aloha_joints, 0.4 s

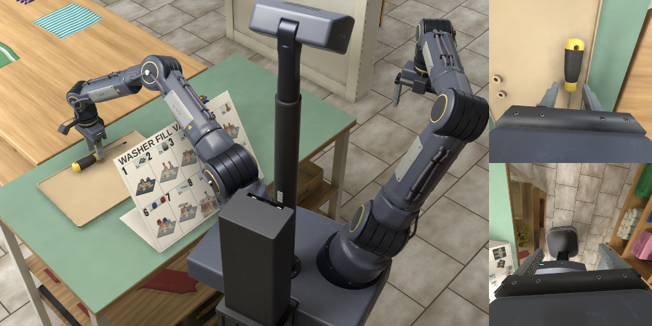R joints -14 14 11 86 -21 90 27, 418 -152 364, 0 0 -100, 0 -100 0, 110. L joints 63 49 -44 59 35 64 63, 125 765 44, 0 -1 -100, 28 96 -1, 46. Torso joints 584. Base. Camera -909 -441 1383, 62 39 -68, 51 -86 -2
[1.098, 0.850, -0.769, 1.022, 0.619, 1.113, 1.099, 0.42, -0.248, 0.243, 0.193, 1.496, -0.361, 1.563, 0.471, 1.00, 0.584, 0.000, 0.000, 0.000]

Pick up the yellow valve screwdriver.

[1.111, 0.889, -0.752, 1.019, 0.634, 1.076, 1.093, 0.42, -0.248, 0.243, 0.193, 1.497, -0.361, 1.563, 0.471, 1.00, 0.584, 0.000, 0.000, 0.000]
